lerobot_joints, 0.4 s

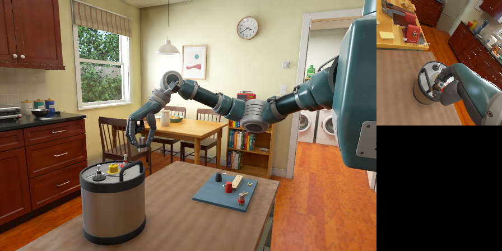R joints 59 31 -45 84 73 -77 -8, 618 -63 1108, -10 10 -99, 67 74 0, 18, tips 15 30 124, 24 62 125, 6 62 125, -10 42 56, -22 42 51. Torso joints 827. Base. Camera 147 521 1310, 46 -87 -19, -88 -47 2
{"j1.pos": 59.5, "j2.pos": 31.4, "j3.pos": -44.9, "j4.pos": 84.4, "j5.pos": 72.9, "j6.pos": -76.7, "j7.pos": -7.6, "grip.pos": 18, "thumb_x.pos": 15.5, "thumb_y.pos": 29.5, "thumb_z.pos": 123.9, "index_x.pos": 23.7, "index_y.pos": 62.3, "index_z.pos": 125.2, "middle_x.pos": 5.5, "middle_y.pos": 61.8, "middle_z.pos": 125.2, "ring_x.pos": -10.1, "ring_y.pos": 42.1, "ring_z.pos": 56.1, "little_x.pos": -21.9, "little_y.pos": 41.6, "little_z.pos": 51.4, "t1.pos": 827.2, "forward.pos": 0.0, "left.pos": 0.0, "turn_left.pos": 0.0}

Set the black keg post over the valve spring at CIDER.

{"j1.pos": 70.6, "j2.pos": 12.3, "j3.pos": -47.8, "j4.pos": 54.4, "j5.pos": 76.7, "j6.pos": -77.8, "j7.pos": -28.9, "grip.pos": 3, "thumb_x.pos": 16.2, "thumb_y.pos": 45.0, "thumb_z.pos": 119.3, "index_x.pos": 22.7, "index_y.pos": 53.8, "index_z.pos": 123.1, "middle_x.pos": 5.4, "middle_y.pos": 53.7, "middle_z.pos": 122.0, "ring_x.pos": -10.5, "ring_y.pos": 41.7, "ring_z.pos": 56.6, "little_x.pos": -21.2, "little_y.pos": 40.9, "little_z.pos": 52.1, "t1.pos": 827.2, "forward.pos": -0.1, "left.pos": 0.0, "turn_left.pos": 0.0}
